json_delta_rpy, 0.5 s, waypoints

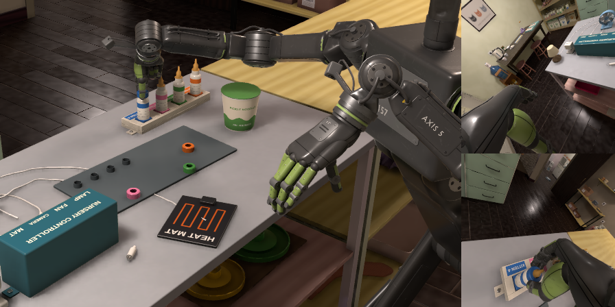R 437 -662 965, 2 0 -100, -33 -94 0, 23, tips 16 21 124, 24 59 125, 7 60 126, -10 43 56, -22 42 50. L 483 268 1185, 0 0 -100, -100 0 0, 96, tips 15 12 123, 21 -106 124, 4 -106 125, -13 -107 122, -28 -104 102. Base. Camera 1067 1164 1840, -39 -78 -48, -90 43 4

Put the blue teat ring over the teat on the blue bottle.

{"right": {"position": {"x": -2.5, "y": 3.6, "z": -2.7}, "rotation": {"roll": 0.5, "pitch": 0.8, "yaw": -31.8}, "grip": 0.09, "thumb": {"thumb_x": 2.1, "thumb_y": 19.9, "thumb_z": -4.9}, "index": {"index_x": -2.2, "index_y": -8.7, "index_z": -2.7}, "middle": {"middle_x": -0.8, "middle_y": -9.9, "middle_z": -4.1}, "ring": {"ring_x": -0.3, "ring_y": -0.6, "ring_z": 0.3}, "little": {"little_x": 0.5, "little_y": -0.5, "little_z": 0.8}}, "left": {"position": {"x": 0.2, "y": 0.3, "z": -0.2}}, "base": {"forward": 0.0, "left": -0.2, "turn_left": 0.0}}
